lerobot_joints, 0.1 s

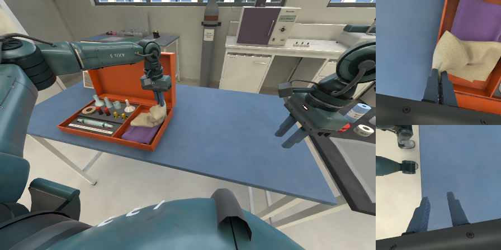R joints 104 53 -92 113 -73 89 137, 405 -189 178, -3 14 -99, 97 23 0, 31. L joints 106 41 -109 78 -74 83 33, 547 255 130, 0 -5 -100, 2 100 -5, 4. Torso joints 378. Base. Head 14 44. Camera 109 20 460, 70 17 -69, 24 -97 0
{"right_j1.pos": 104.1, "right_j2.pos": 53.4, "right_j3.pos": -91.8, "right_j4.pos": 113.0, "right_j5.pos": -73.0, "right_j6.pos": 89.4, "right_j7.pos": 136.9, "right_grip.pos": 28, "left_j1.pos": 105.9, "left_j2.pos": 40.8, "left_j3.pos": -109.3, "left_j4.pos": 77.8, "left_j5.pos": -74.1, "left_j6.pos": 82.7, "left_j7.pos": 32.9, "left_grip.pos": 4, "t1.pos": 377.7, "forward.pos": 0.0, "left.pos": 0.0, "turn_left.pos": 0.0, "pan.pos": 14.0, "tilt.pos": 44.0}

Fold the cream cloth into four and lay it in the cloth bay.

{"right_j1.pos": 104.1, "right_j2.pos": 53.4, "right_j3.pos": -91.8, "right_j4.pos": 113.0, "right_j5.pos": -73.0, "right_j6.pos": 89.4, "right_j7.pos": 136.9, "right_grip.pos": 28, "left_j1.pos": 106.6, "left_j2.pos": 38.7, "left_j3.pos": -110.2, "left_j4.pos": 78.3, "left_j5.pos": -75.8, "left_j6.pos": 83.6, "left_j7.pos": 35.3, "left_grip.pos": 5, "t1.pos": 377.7, "forward.pos": 0.1, "left.pos": 0.0, "turn_left.pos": 0.0, "pan.pos": 14.0, "tilt.pos": 44.0}
